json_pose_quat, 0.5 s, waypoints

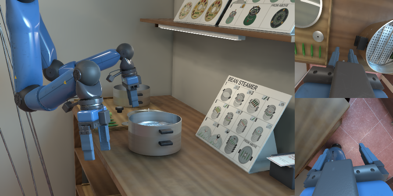R 251 -516 150, 9 -15 -98, -60 -80 7, 94. L 519 25 146, 17 -1 -99, 1 -100 1, 31. Base. Camera 39 -1585 559, 31 92 -23, 95 -32 1
{"right": {"position": [0.251, -0.516, 0.150], "rotation": [0.059, 0.946, -0.313, 0.065], "gripper": 0.094}, "left": {"position": [0.519, 0.025, 0.146], "rotation": [0.003, 0.996, 0.005, 0.086], "gripper": 0.031}, "base": [0.000, 0.000, 0.000]}

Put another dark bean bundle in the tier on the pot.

{"right": {"position": [0.251, -0.515, 0.151]}, "left": {"position": [0.491, 0.219, 0.123], "rotation": [0.000, 0.996, 0.006, 0.086]}}
